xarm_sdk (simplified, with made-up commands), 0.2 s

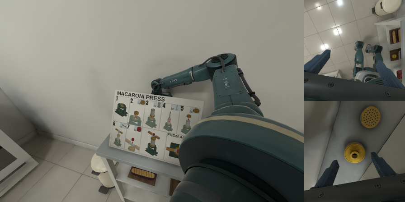R 450 -451 59, 3 5 -100, -92 38 0, 77. L 323 263 416, 0 0 -100, 0 -100 0, 110. Base. Head -45 32. Camera 93 -63 490, 60 -60 -53, -71 -71 0
right.set_servo_cartesian([450.4, -451.4, 59.1, -179.8, 3.5, -112.4])
right.set_gripper_position(597)
left.set_servo_cartesian([322.9, 263.0, 415.7, 180.0, 0.0, 0.0])
left.set_gripper_position(850)
base.move(0.0, 0.0, 0.0)
head.move(-45.0, 32.0)

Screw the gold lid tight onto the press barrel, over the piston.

right.set_servo_cartesian([450.4, -451.4, 57.6, -179.9, 3.5, -112.5])
base.move(-0.1, -0.1, 0.0)
